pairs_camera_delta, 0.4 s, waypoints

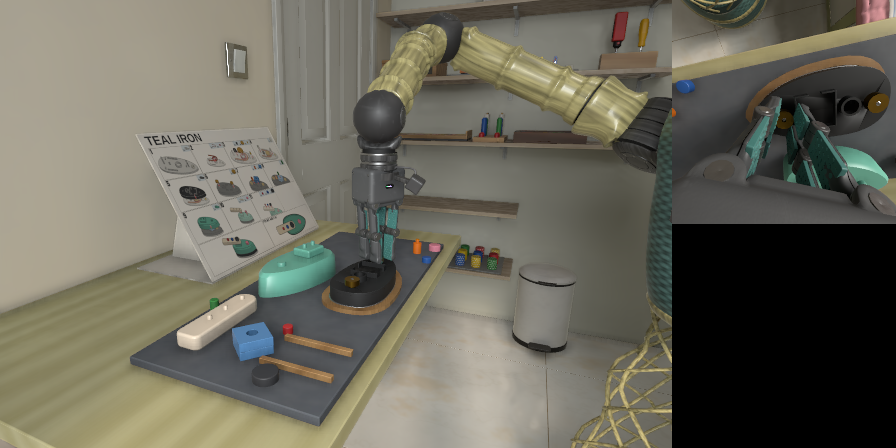R 74 45 760, 1 97 25, -80 16 -58, 19. Camera 306, 0 -97 -25

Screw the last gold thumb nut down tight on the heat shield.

position x=+0 y=-1 z=+0 rotation rx=+0.3 ry=+48.0 rz=+12.4 grip=-5
